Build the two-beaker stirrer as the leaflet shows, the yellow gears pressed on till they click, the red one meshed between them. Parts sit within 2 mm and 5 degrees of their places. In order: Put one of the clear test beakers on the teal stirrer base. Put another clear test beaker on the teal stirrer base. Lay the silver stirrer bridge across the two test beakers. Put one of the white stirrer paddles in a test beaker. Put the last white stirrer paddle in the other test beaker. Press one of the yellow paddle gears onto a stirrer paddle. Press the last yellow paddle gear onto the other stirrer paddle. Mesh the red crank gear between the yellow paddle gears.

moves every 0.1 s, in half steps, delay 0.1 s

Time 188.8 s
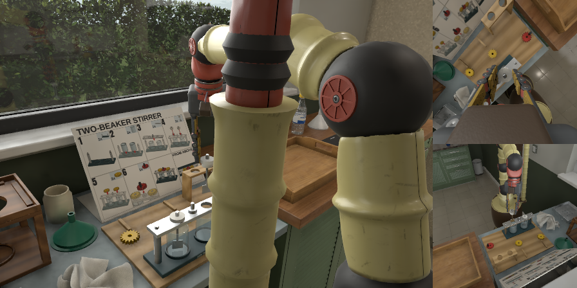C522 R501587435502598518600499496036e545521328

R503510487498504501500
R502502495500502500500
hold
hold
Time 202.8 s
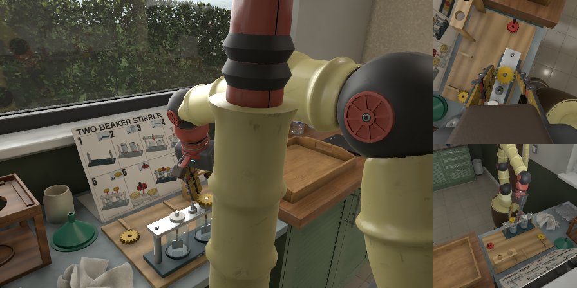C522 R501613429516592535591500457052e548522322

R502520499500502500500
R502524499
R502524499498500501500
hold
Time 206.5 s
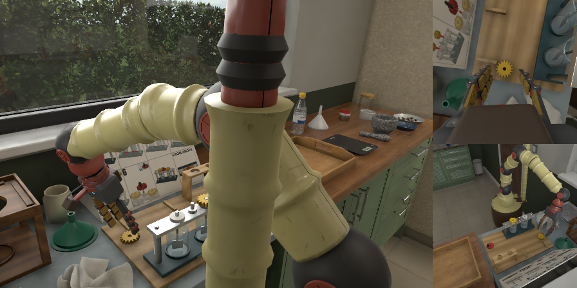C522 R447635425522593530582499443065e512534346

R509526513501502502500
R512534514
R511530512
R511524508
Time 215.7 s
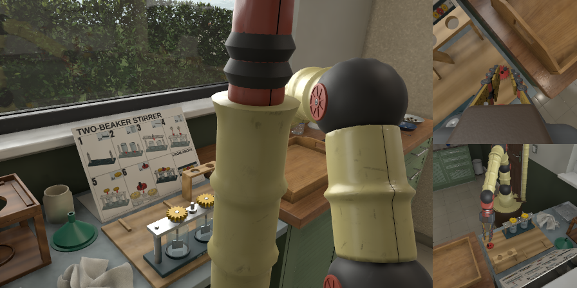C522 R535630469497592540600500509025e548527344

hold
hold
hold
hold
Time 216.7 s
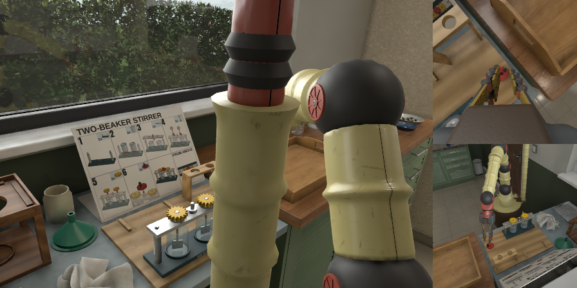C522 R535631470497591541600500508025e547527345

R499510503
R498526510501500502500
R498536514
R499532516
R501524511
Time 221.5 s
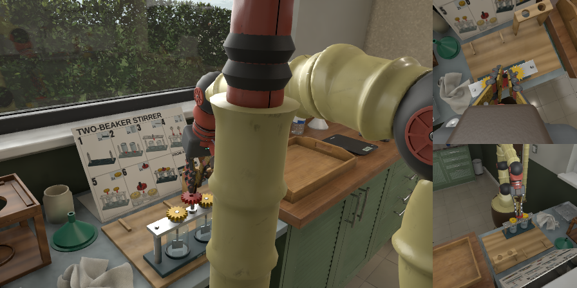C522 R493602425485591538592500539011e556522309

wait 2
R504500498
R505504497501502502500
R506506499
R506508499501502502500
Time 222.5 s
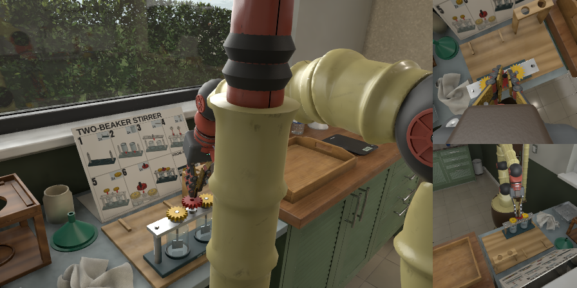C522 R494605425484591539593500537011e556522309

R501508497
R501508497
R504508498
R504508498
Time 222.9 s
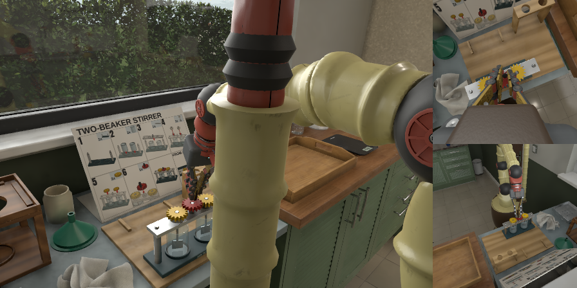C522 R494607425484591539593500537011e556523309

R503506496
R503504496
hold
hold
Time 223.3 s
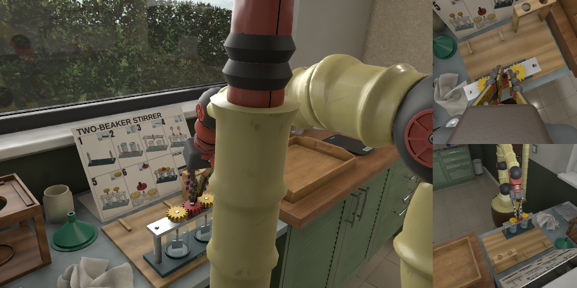C522 R494609425484591539593500537011e556523309

R502496499500500500500
hold
hold
hold
R504496498500500500510
R504496498500500500509
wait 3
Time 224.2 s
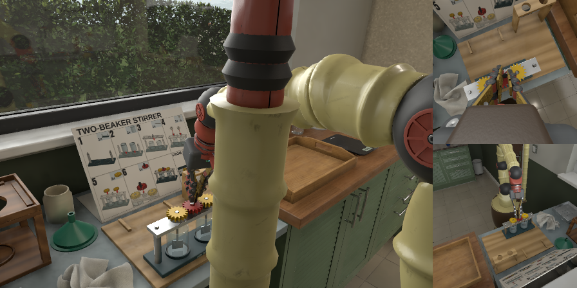C522 R494609425484591539593500537012e555523309

hold
R502498499
hold
hold
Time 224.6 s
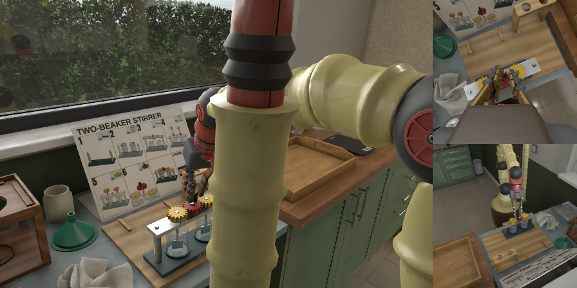C522 R494609425484591539593500537020e555523309

hold
R503484496
R504470495498500501540
R511452486498500501540
R518444475496500500540
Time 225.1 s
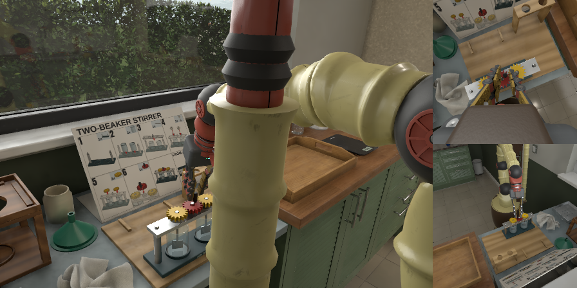C522 R494606425484591539593500537020e556523308

R526432459493500499540
R530428449491498500540
R527432448491498500540
R523440454491498500540
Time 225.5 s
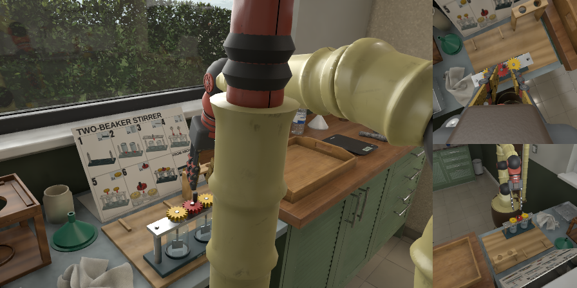C522 R498593417484592535593502538036e559523301

R517454468493498499540
R514466479495500498540
R510480488497500499540
R505490493500500500538
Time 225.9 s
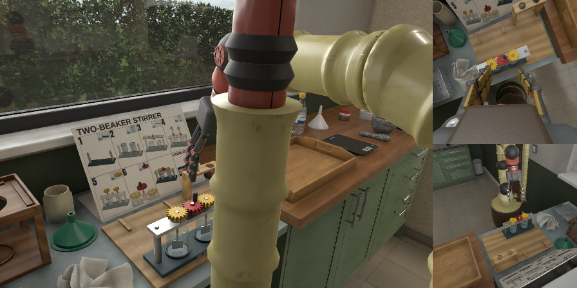C522 R502584410484594531592504539072e562523297

R503496496500500500500
hold
hold
hold
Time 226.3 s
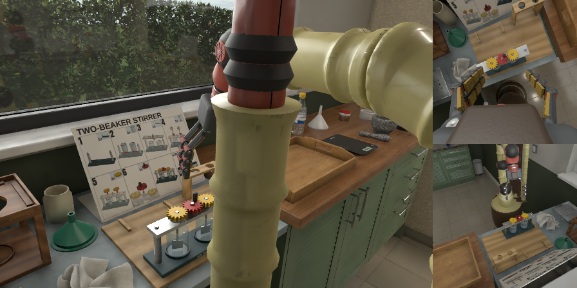C522 R502583410484594530592504539107e562523296

hold
hold
hold
hold
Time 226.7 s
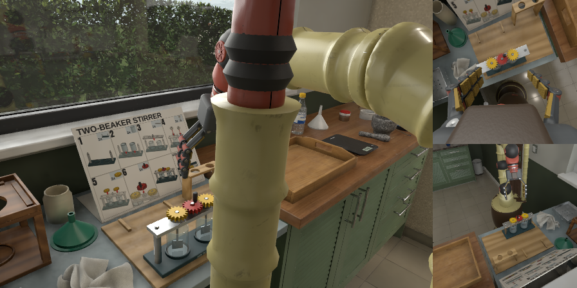C522 R502583410484594530592504539110e562523296

hold
hold
hold
hold
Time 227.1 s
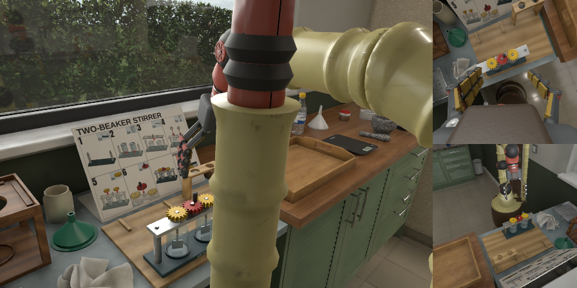C522 R502583410484594530592504539110e562523296

done
